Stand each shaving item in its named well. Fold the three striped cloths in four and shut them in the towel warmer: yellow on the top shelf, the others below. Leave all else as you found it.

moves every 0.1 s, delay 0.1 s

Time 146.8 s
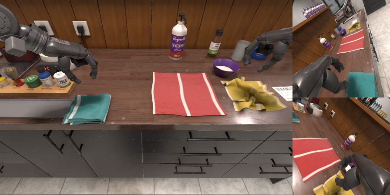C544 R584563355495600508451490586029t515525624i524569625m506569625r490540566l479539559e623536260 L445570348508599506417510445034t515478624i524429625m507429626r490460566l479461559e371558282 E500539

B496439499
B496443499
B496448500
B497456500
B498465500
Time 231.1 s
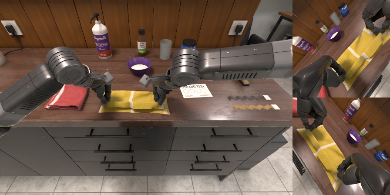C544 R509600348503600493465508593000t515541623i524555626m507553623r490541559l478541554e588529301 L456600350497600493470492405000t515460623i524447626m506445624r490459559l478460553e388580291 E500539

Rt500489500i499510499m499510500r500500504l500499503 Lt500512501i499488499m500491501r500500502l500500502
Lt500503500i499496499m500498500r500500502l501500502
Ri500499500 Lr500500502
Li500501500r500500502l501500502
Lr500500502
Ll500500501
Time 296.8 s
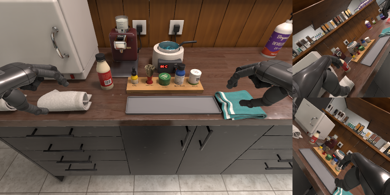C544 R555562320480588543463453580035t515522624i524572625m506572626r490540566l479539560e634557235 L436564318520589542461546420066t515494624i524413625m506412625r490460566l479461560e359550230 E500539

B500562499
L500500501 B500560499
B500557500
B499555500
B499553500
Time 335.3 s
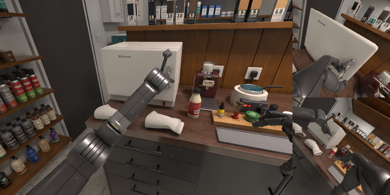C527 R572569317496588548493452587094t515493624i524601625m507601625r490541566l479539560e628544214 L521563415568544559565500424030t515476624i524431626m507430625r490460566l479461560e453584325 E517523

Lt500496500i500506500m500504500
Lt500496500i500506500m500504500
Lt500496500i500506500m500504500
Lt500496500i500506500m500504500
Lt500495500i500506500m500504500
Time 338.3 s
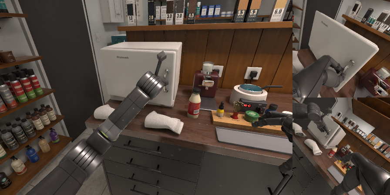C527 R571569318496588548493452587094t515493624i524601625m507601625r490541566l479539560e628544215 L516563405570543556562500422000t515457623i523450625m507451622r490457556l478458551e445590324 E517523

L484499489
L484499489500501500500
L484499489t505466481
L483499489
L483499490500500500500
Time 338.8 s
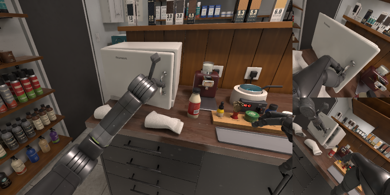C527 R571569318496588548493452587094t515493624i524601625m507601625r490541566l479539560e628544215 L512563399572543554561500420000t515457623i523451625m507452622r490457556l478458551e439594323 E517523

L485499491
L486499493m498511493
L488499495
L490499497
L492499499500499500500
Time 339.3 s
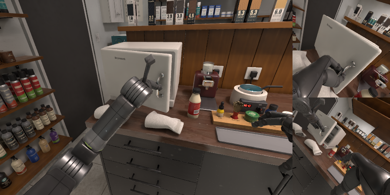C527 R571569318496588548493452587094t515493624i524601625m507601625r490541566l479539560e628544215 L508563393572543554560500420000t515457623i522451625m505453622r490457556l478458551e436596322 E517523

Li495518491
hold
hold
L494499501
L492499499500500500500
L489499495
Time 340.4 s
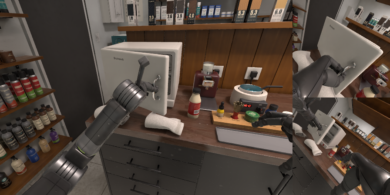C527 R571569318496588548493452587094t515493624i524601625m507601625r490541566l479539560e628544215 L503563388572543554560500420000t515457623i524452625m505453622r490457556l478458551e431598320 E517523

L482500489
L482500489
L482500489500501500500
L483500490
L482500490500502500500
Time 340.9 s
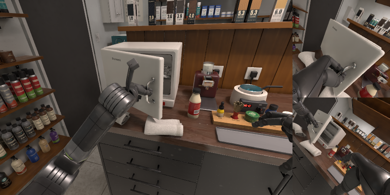C527 R571569318496588548493452587094t515493624i524601625m507601625r490541566l479539560e628544215 L496563381573543552558500419000t515456623i524452625m505453622r490457556l478458551e425600318 E517523

L482499490
L482499490
L482499491500501501500
L483499491
L485499493500501500500
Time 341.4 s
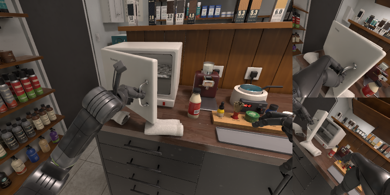C527 R572569318496588548493452587094t515493624i524601625m507601625r490541566l479539560e629544215 L489563376575544550556500417000t515456623i524452625m505453622r490457556l478458551e418602315 E517523

L487500495500501500500
L490499496500501500500i493518490
L493499498
hold
hold
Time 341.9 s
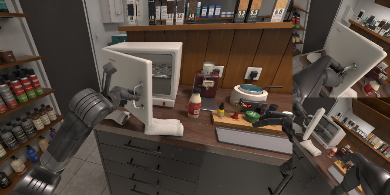C527 R572569318496588548493452587094t515493624i524601625m507601625r490541566l479539560e629544215 L485563372576544549555500416000t515456623i524452625m505453622r490457556l478458551e414603313 E517523

L497499501
L494499499500501500500
L490499498500502500500
L485500496500503500500
L481500494501503500500
L478500493501503501500t506468481
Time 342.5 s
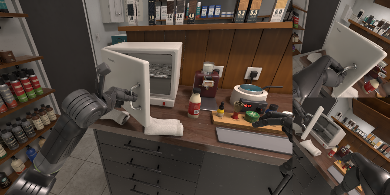C527 R572569318496588548493452587094t515493624i524601625m507601625r490541566l479539560e628544215 L482563371577544546552499414000t515456623i524452624m505453622r490457556l478458551e411603311 E517523

L476500493500504501500
L476500493500503500500
L475500493500502500500
L475500494500502500500t506468482
L475500494
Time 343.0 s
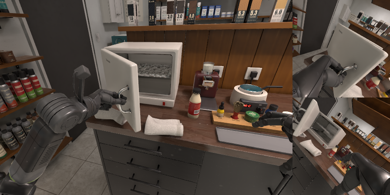C527 R572569318496588548493452587094t515493624i524601625m507601625r490541566l479539560e629544215 L471563366579544543547500412000t515455622i524452625m505453622r490457556l478458551e401604305 E517523

L476500495500501500500i493518491
L475500496500501500500
L475500496500501500500
L475500496500501500500i493519490
L476500496500502500500
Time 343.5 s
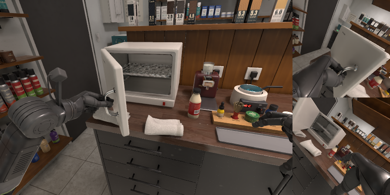C527 R572569318496588548493452587094t515493624i524601625m507601625r490541566l479539560e629544215 L460563362580543541546500411000t515455622i524451625m505453622r490457556l478458551e391604296 E517523

L476500497
L476500498500502500500
L476500498500502501500
L476500498500502501500
L476500499500502500500
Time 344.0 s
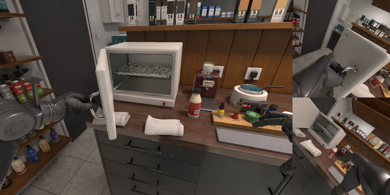C527 R572569318496588548493452587094t515493624i524601625m507601625r490541566l479539560e629544215 L449563359581544538542501409000t515455622i524451625m505453622r490457556l478458551e386606287 E517523

L479500500i493520489
L483499500500501500500
L487499500
L491500500500501500500i493519490
L495500501
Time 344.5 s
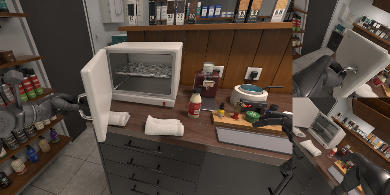C527 R572569318496588548493452587094t515493624i524601625m507601625r490541566l479539560e629544215 L440563358582543537541500409000t515455622i524452625m505453622r490457556l478458551e385608283 E517523

hold
L500499501t506470483
Li493520489
hold
L498499501500501500500
L494500502
L488500502500502500500
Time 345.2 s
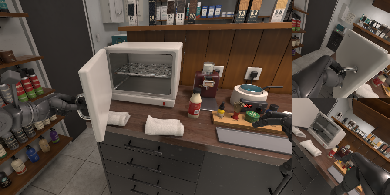C527 R572569318496588548493452587094t515493624i524601625m507601625r490541566l479539560e629544215 L439563358583543536540500408000t515454622i523451625m505453622r490457556l478458551e385608282 E517523

L483500503500503500500
L478500504500504500500
L475500504500504500500
L474500505500504500500
L474500506
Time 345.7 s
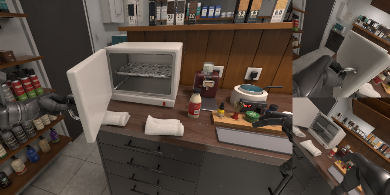C527 R572569318496588548493452587094t515493624i524601625m507601625r490541566l479539560e629544215 L430563358584543532535500406000t515454622i523452625m505453622r490457556l478458551e384609280 E517523

L474500507499502501500
L474500508499503501500
L474499508500503500500
L475499506500502500500t505470482i495516491
L475499505500502500500i494518491
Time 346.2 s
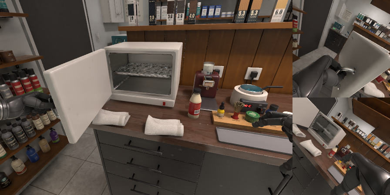C527 R572569318496588548493452587094t515493624i524601625m507601625r490541566l479539560e629544215 L417563361586544527530500405000t515453622i523452625m505453622r490457556l478458551e382607279 E517523

L475499506500502500500t505473484i495516492m500509494
L477499507500502500500
L481499507500502501500t505472483i494517491m500510494
L485499506
L490499504500501500500
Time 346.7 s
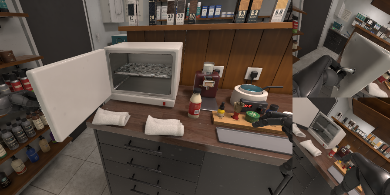C527 R572569318496588548493452587094t515493624i524601625m507601625r490541566l479539560e629544215 L405563364587544524527500404000t515452621i524451625m505453622r490457556l478458551e380604281 E517523

L494499502
Lt504474485i495515492m500509495r499499499l500500499
Lt502482490i496511495m500505497r499499498l500499498
Lt501490494i498507497m500501499
Lt500498498i500504499m500497502r500499498l500499498
L500499500t499506500i500500501m500494503l500499499
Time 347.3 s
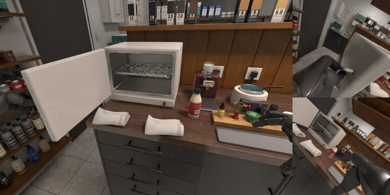C527 R572569318496588548493452587094t515493624i524601625m507601625r490541566l479539560e629544215 L401563365587544523526500403000t515452621i525450625m505452622r490456554l478457549e380602281 E517523

L498499501m500495503r500501502l501501502
L497499501i500501499r500501504l501502504
L495499502r500502505l501502505
L495498502
L494498501501501500500t502487496i498506498m500506497r500501503l501501502
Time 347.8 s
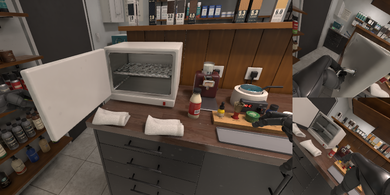C527 R572569318496588548493452587094t515493624i524601625m507601625r490541566l479539560e629544215 L400563366587544523526500403000t514458621i525451625m505447625r490458558l478459552e379601281 E517523

L494498501t504474488i496512495m500513493r500500501
L494498501t503481492i497509497m500510495r500499497l500499498
L495498501500500500500t502489495i496505498m501506496r500499497l500499498
L495498501t504479488i494511494m501511493l500499498
L495498501t504475485i493514493m500513492r500499498
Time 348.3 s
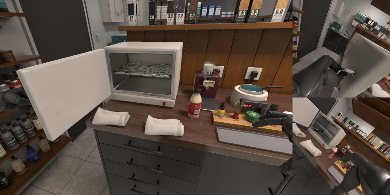C527 R572569318496588548493452587094t515493624i524601625m507601625r490541566l479539560e629544214 L397563367587544522525500403000t515450620i526454624m504450624r490458557l478459552e379600282 E517523

L495499501500501500500t504475485i495516492
L495499501t505474484i497518491m496514491l500500499
L495499502t505473485
L494498502m497514491
L494498502501500500500
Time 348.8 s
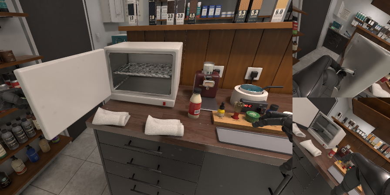C527 R572569318496588548493452587094t515493624i524601625m507601625r490541566l479539560e629544215 L394563368588544521524500403000t515450620i523453625m506449624r490457556l478458551e378598282 E517523

L495498501m499515491
L496498501501501500500
L495499502t505475484
L495499502i495517491
L495498502
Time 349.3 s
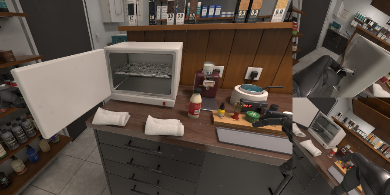C527 R572569318496588548493452587094t515493624i524601625m507601625r490541566l479539560e629544215 L391563369588543520522500403000t514449620i523453625m505449624r490457556l478458551e377596283 E517523

L495498502
L495498502500501500500
L495498502
L496498502
L496498502
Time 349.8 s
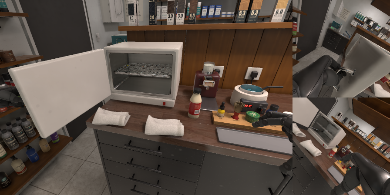C527 R572569318496588548493452587094t515493624i524601625m507601625r490541566l479539560e629544215 L389563371588543519521500402000t514449620i523453624m505449624r490457556l478458551e377594284 E517523

L495498502
L495498502
L495498502500501501500
L495498502
L495498502
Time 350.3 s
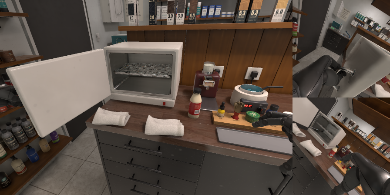C527 R572569318496588548493452587094t515493624i524601625m507601625r490541566l479539560e629544214 L386563372588544519521500402000t514449620i523453624m505449624r490457556l478458551e376591285 E517523

L496498502
L495498502501500500500
L495498502
L495498502
L496498502500501500500
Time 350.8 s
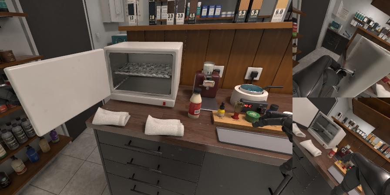C527 R572569318496588548493452587094t515493624i524601625m507601625r490541566l479539560e629544214 L383563374588544518520500402000t514449620i523453624m505449624r490457556l478458551e376589286 E517523

L495498502
L495498502
L495498502
L495498502
L495498502
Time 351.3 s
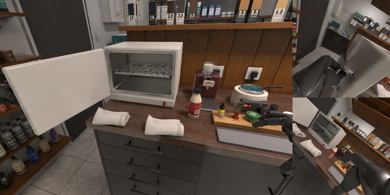C527 R572569318496588548493452587094t515493624i524601625m507601625r490541566l479539560e629544214 L381563376588544517519500402000t514448620i523453624m505449624r490457556l478458551e375586287 E517523

L495498502
L495498502501501500500
L495498502
L496498501
L498498500
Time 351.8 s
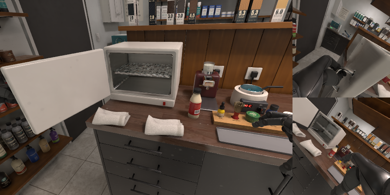C527 R572569318496588548493452587094t515493624i524601625m507601625r490541566l479539560e629544214 L378563377589543516517500402000t514448620i523453624m505449624r490457556l478458551e375582289 E517523

hold
hold
Lt503483491i496511495m500510495
Lt501496498i499503499m500502499
Lt501501500i501500500m501500500
Lt502501500i503500500m501499500
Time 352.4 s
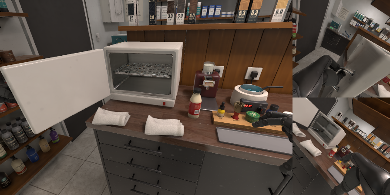C527 R572569318496588548493452587094t515493624i524601625m507601625r490541566l479539560e629544214 L378563378589544516518500402000t512449620i520451625m503448624r490457556l478458551e375582289 E517523

Lt501502500i501499499m500499499
Lt500503500i500498499m500498499
Lt501511502i501490499m500493500r500501502l500501501
Lt500521504i501484501m501486502r500504503l501502505
Lt500529505i503480502m501481502r500502506l501501504
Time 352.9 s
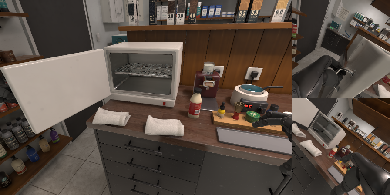C527 R572569318496588548493452587094t515493624i524601625m507601625r490541566l479539560e629544215 L378563378589543516518501402000t514449619i523449624m504445623r490457556l478459551e375582289 E517523

Lt500524503i500482501m501484501r500501504l501502504
Lt501515501i499490500m501492500r500500503l500501504
Lt501507501i498495500m501497500r500500502l500500504
Lr500500502
Lr500500502
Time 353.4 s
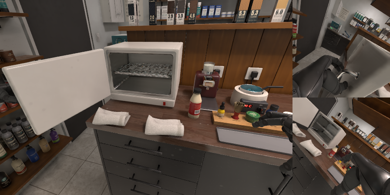C527 R572569318496588548493452587094t515493624i524601625m507601625r490541566l479539560e629544215 L378563378589543516518501402040t515481624i524426625m506425625r490460562l478461558e375582289 E517523

Lr500500502l501500501
Lr500500502
Lr500500502
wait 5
L502499500
L503499500
hold
hold
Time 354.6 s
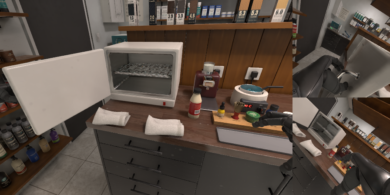C527 R572569318496588548493452587094t515493624i524601625m507601625r490541566l479539560e629544215 L378563378589543516518501402041t515481624i523425625m506425625r490460566l479461560e375582289 E517523

hold
L496496498
L490493497
L483489496
L480488494
L478487489500499501500
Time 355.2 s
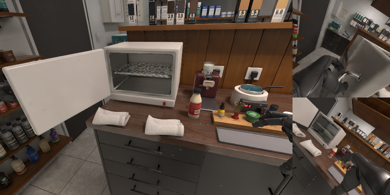C527 R572569318496588548493452587094t515493624i524601625m507601625r490541566l479539560e629544215 L374561377589543516518500402041t515481624i523425625m506425625r490460566l479461560e374579290 E517523

L480489483499498501500
L486493478499496501500
L493497474500496501500e496519485
L497499472500495501500
L498499469499495501500
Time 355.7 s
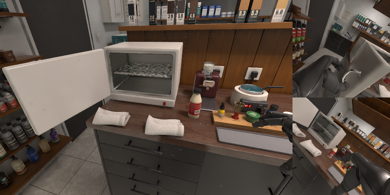C527 R572569318496588548493452587094t515493624i524601625m507601625r490541566l479539560e629544215 L365557369587545520522500402041t515481624i523425625m506425625r490460566l479461560e372577285 E517523

L499500466499494502500
L498500465499494502500
L498500465499495501500
L498500465499495501500e501518487
L499501469499495501500e498514482
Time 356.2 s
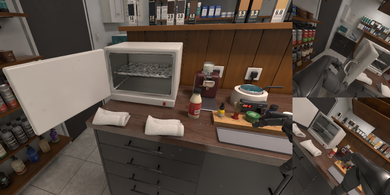C527 R572569318496588548493452587094t515493624i524601625m507601625r490541566l479539560e629544215 L363557352584547529533500406041t515481624i523425625m506425625r490460566l479461560e373591280 E517523

L499500473500496501500e497511481
L500499479500498501500e497506485
L500500485499498501500e498505488
L501499492e498502492
hold
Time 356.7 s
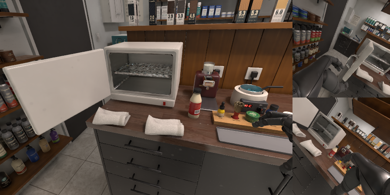C527 R572569318496588548493452587094t515493624i524601625m507601625r490541566l479539560e629544215 L362558340581548535540500408041t515481624i523425625m506425625r490460566l479461560e372596272 E517523

hold
hold
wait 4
L502498501
hold
hold
